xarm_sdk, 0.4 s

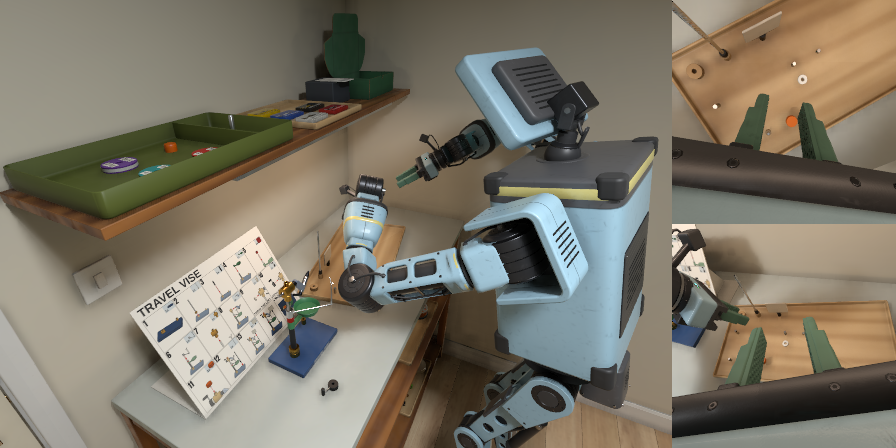R 503 -39 323, 65 55 -53, 65 -76 0, 40. L 540 145 188, 39 -13 -91, -23 -97 4, 32. Base. Camera -160 899 782, 64 -61 -48, -70 -71 -4
right.set_servo_cartesian([502.7, -38.8, 323.0, 179.6, -58.1, 40.9])
right.set_gripper_position(307)
left.set_servo_cartesian([539.7, 145.0, 188.0, 177.3, -23.9, -12.3])
left.set_gripper_position(248)
base.move(0.0, 0.0, 0.0)

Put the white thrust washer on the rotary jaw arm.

right.set_servo_cartesian([502.5, -38.9, 323.4, 179.6, -58.2, 40.9])
left.set_servo_cartesian([573.3, 94.8, 107.3, 178.7, -6.6, -5.7])
